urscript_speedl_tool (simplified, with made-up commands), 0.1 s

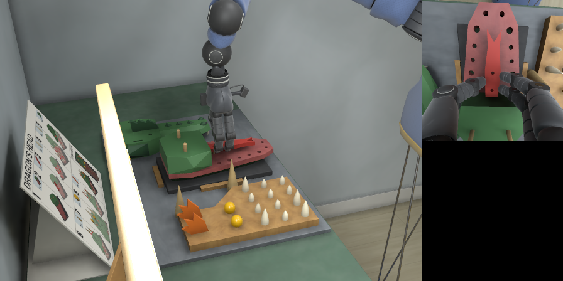R 2 712 1260, 1 100 -1, 25 -1 -97, 25, tips 0 -25 176, 15 23 177, -15 23 177. Base. Camera 809, -2 49 87, 100 3 0

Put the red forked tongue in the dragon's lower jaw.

speedl(in_tool([-0.003, -0.003, 0.017, 0.00, 0.00, 0.00]), a=5)
rq_move(237)
set_thumb([0.000, 0.000, 0.000])
set_index([0.000, 0.000, 0.000])
set_middle([0.000, 0.000, 0.000])
set_base([0.000, 0.000, 0.00])
